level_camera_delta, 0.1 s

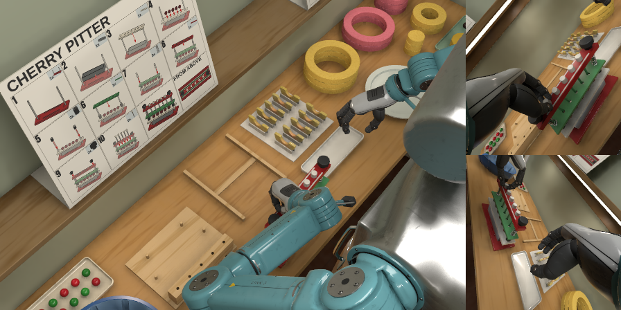R 306 1180 919, -7 100 0, -100 -7 4, 37, tips 15 21 124, 24 73 125, 7 73 125. L 118 1209 704, -4 100 6, 54 7 -84, 5, tips 15 -36 124, 24 -56 125, 6 -57 125. Base. Camera 1383, 0 82 58, 100 0 0

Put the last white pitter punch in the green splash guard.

R500500500500500500499t500500500i500500500m500500500 L500500500500500500495t500499499i500500500m500500500
